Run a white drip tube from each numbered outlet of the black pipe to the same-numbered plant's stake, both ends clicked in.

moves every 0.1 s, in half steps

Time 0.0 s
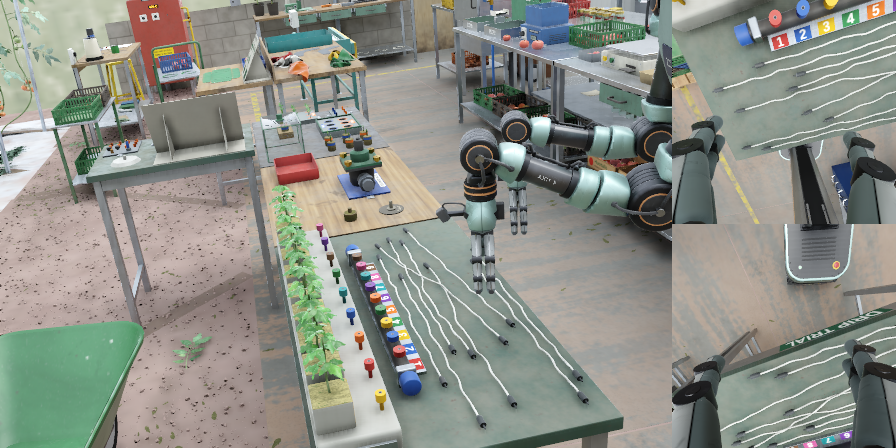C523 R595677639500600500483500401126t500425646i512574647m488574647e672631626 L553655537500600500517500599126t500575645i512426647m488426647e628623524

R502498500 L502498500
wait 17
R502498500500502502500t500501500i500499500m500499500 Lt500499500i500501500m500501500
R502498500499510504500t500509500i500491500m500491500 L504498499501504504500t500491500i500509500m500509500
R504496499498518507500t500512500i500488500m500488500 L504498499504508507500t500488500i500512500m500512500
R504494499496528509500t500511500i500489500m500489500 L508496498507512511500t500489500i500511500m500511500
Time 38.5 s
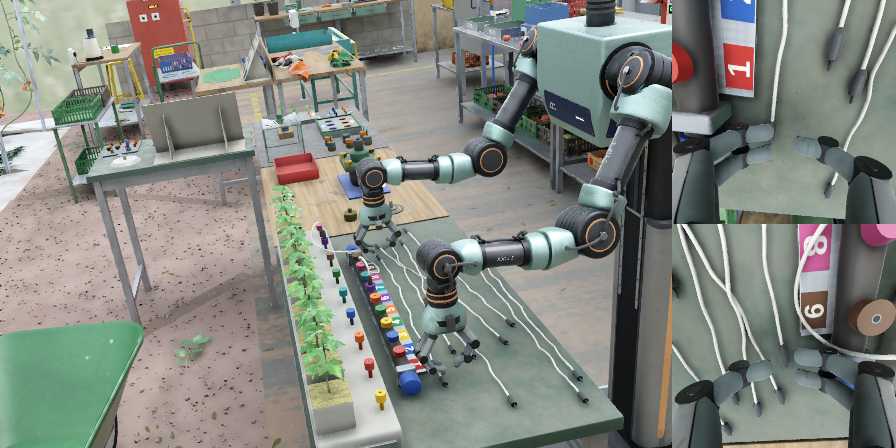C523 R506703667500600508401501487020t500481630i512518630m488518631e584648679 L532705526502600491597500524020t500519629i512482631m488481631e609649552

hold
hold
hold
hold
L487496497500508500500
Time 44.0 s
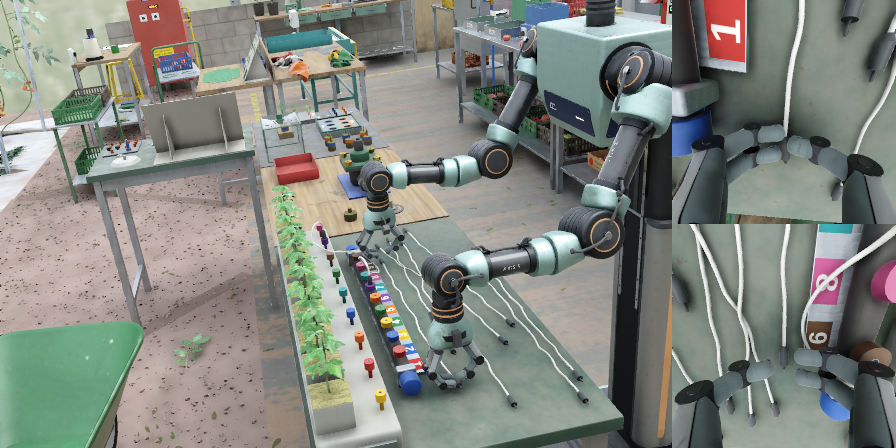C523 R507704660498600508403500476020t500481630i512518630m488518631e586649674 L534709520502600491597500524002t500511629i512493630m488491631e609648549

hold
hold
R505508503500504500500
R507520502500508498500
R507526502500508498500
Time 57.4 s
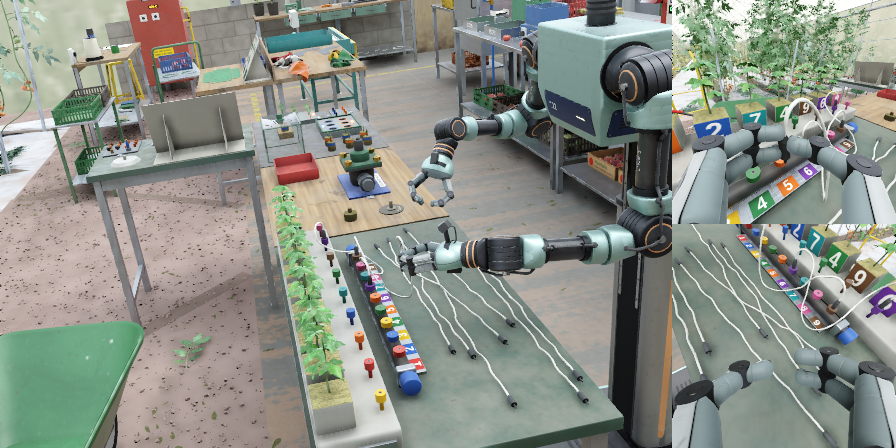C523 R541677675459571443410479538020t500481629i512518631m488518630e634645747 L517671588411514543544500590002t500511629i512493631m488491631e648664574

R504496499507494496500
hold
R502500500500500500500
hold
R502498500
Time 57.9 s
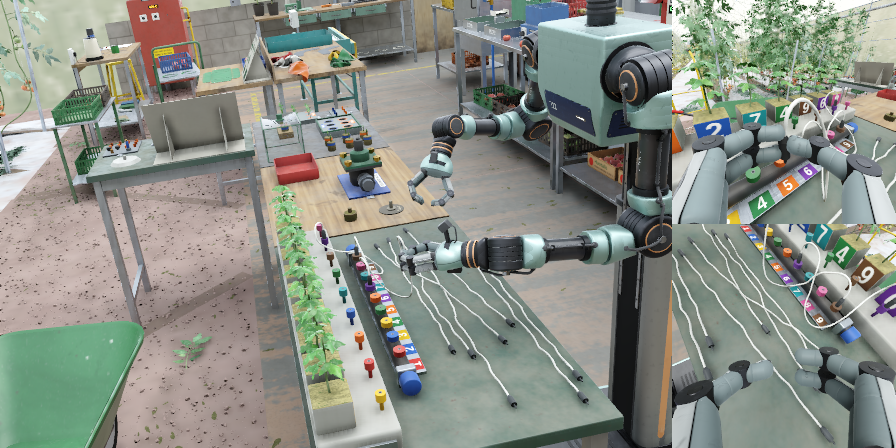C523 R542677675462574444409480536020t500481629i512518631m488518630e633647745 L517670588411514543544500590002t500511629i512493631m488491631e648664574

hold
B500499499
B501491489
B503478472
B504467458
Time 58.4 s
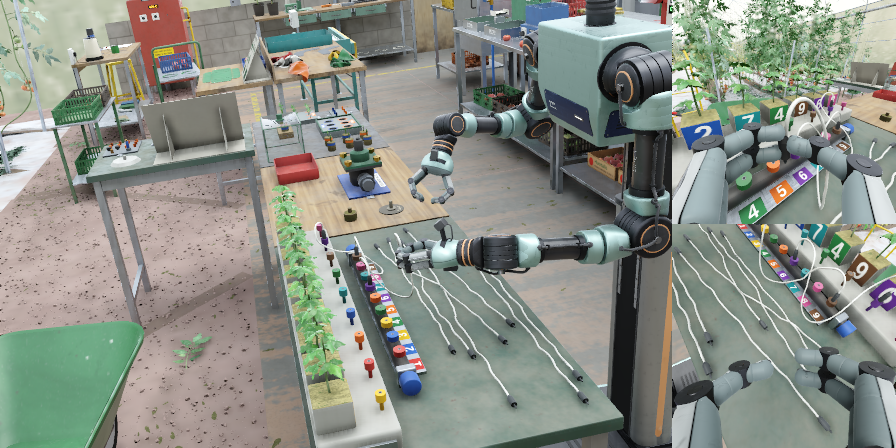C523 R542677681460574446410479539020t500481629i512518631m488518630e636647750 L515671594413513547547500588002t500511629i512493631m488491631e645664578

B504463455
B503471465
B502486482
hold
hold
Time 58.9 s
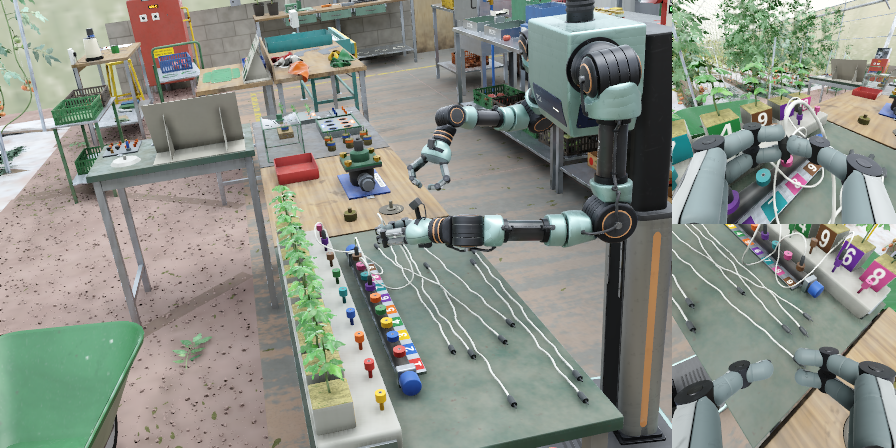C523 R544678708455573449414480548020t500481629i512518631m488518630e644647763 L508670624418514555556501583002t500511629i512493631m488491631e636664590

hold
hold
hold
hold
hold
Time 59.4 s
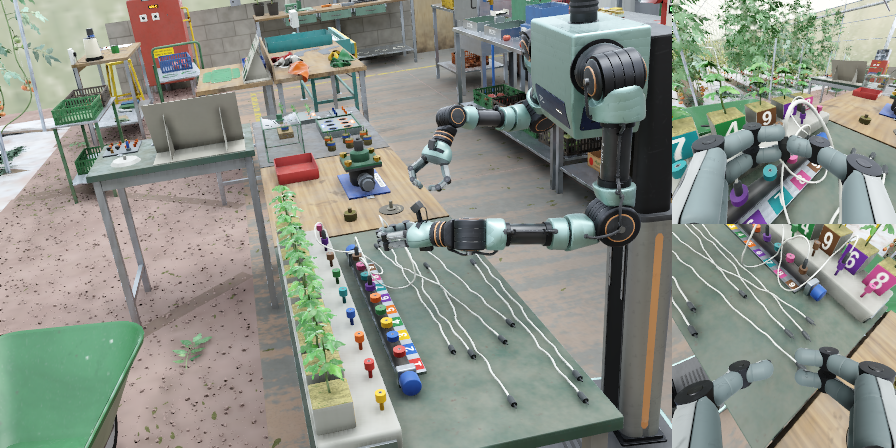C523 R544677706455573450414480548020t500481629i512518631m488518630e644646762 L508670622418514555556500583002t500511629i512493631m488491631e636664590

hold
hold
hold
hold
L475496516501500504500
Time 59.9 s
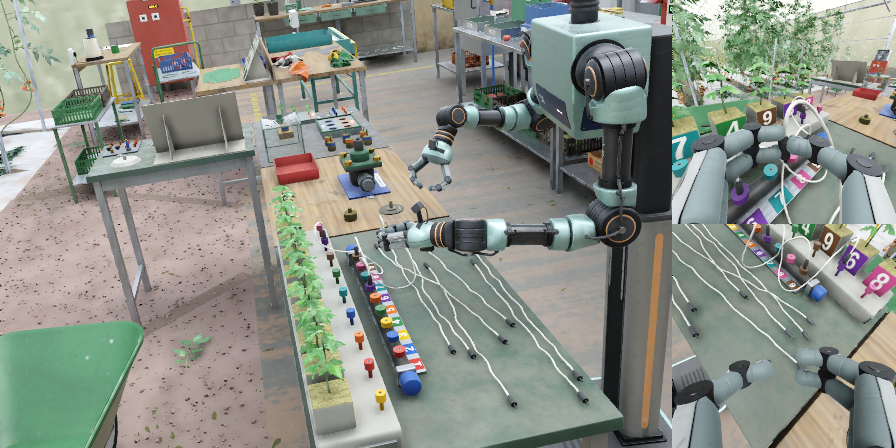C523 R544677705455574450414480548020t500481629i512518631m488518630e644646762 L508670621418514555556500583002t500511629i512493631m488491631e636664590

L444494532501500506500
L416498545503500505500
L398504554503500505500t500482487i500514491m500517490
L393512557501500506500t500480485i500516489m500519488
L402522555501500506500t500478483i500518488m500520487
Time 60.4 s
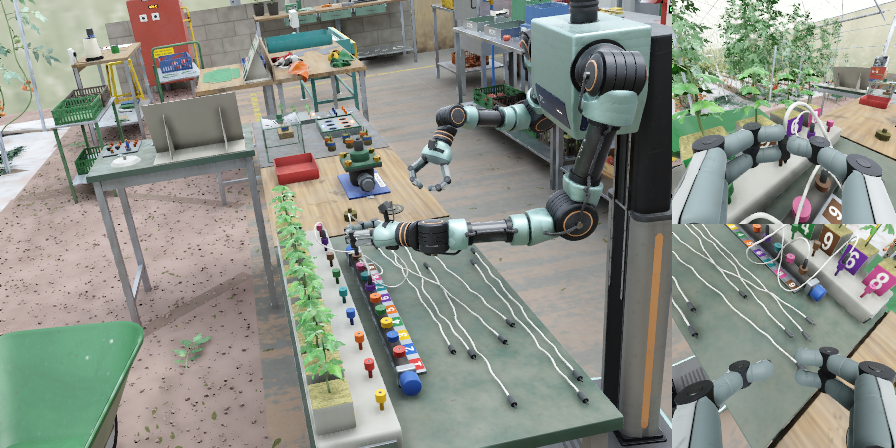C523 R544677705455574450414480548020t500481629i512518631m488518630e644647762 L486671634417508555556501583002t500511629i512493631m488491631e614661601

L424530543t500477482i500519487m500521486
L449534529
L471532515
L485524508t500479483i500517488m500520487
L496514501500500500500t500480485i500516489m500519488
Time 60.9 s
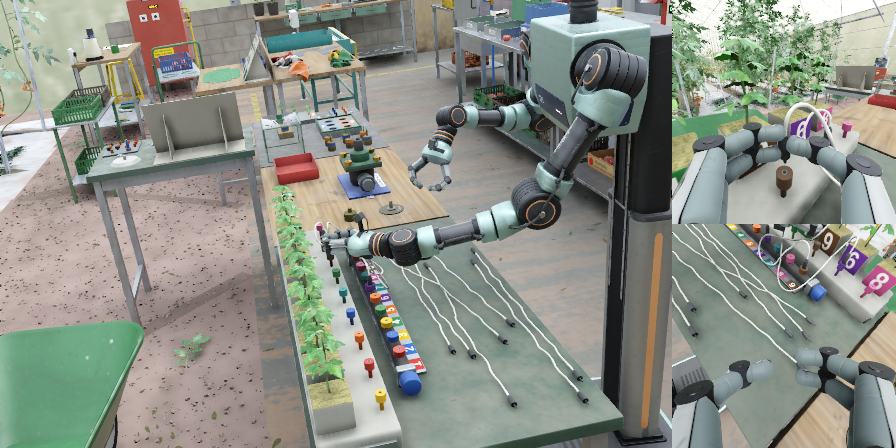C523 R544677705455574450414480548020t500481629i512518631m488518630e644646763 L472680642417506556556502583002t500511629i512493631m488491631e597654604

Lt500483488i500513491m500516490
hold
hold
hold
hold
L503496497
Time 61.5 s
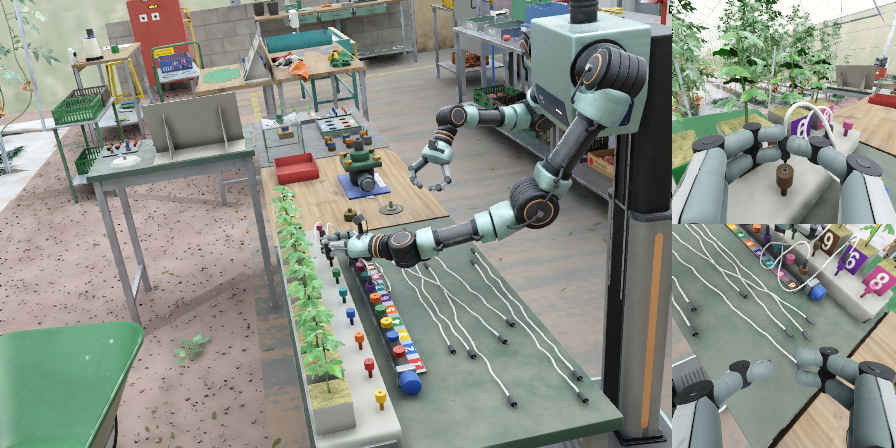C523 R544677705455574450414480548020t500481629i512518631m488518630e644646763 L472680642417506556556502583002t500511630i512493631m488491631e596653604

hold
L503498497
hold
hold
L502502501488500503500
L501506506480502503500
